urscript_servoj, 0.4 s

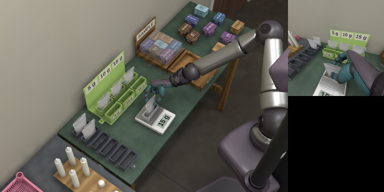R joints 31 71 54 104 -139 -3 108, 514 247 117, -25 55 -80, 88 48 5, 24, tips 15 27 124, 24 66 125, 7 67 126, -10 41 63, -22 40 57. Torso joints 758. Base. Camera -320 757 1497, 51 -29 -81, -49 -87 0
servoj([0.5479, 1.2390, 0.9356, 1.8226, -2.4229, -0.0515, 1.8935])
rq_move(191)
set_thumb([0.015, 0.027, 0.124])
set_index([0.024, 0.066, 0.125])
set_middle([0.007, 0.067, 0.126])
set_ring([-0.010, 0.041, 0.063])
set_little([-0.022, 0.040, 0.057])
set_torso([0.758])
set_base([0.000, 0.000, 0.0000])

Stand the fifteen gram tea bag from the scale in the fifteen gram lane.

servoj([0.5459, 1.2419, 0.9360, 1.8210, -2.4230, -0.0495, 1.8927])
rq_move(215)
set_thumb([0.015, 0.031, 0.124])
set_index([0.024, 0.061, 0.125])
set_middle([0.007, 0.061, 0.126])
set_ring([-0.010, 0.040, 0.066])
set_little([-0.021, 0.039, 0.059])
